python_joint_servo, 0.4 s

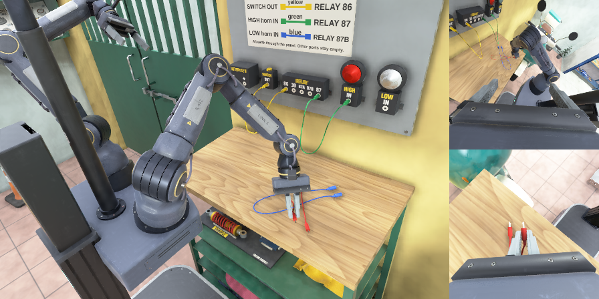R joints -23 69 -64 103 23 40 100, 370 -392 60, -32 -32 -89, -72 70 1, 11. L joints -40 -16 -32 91 26 95 135, 296 175 566, 3 -82 -58, -85 -32 42, 110. Torso joints 562. Base. Camera -221 -779 783, 56 63 -54, 68 -72 -13
right.servo_j([-0.397, 1.205, -1.119, 1.800, 0.402, 0.704, 1.743])
right.gripper.move(0.011)
left.servo_j([-0.693, -0.285, -0.550, 1.592, 0.447, 1.652, 2.353])
left.gripper.move(0.110)
torso.move(0.562)
base.move(0.000, 0.000, 0.000)

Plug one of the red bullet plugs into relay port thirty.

right.servo_j([-0.629, 1.049, -1.231, 1.871, 0.240, 0.742, 1.601])
right.gripper.move(0.000)
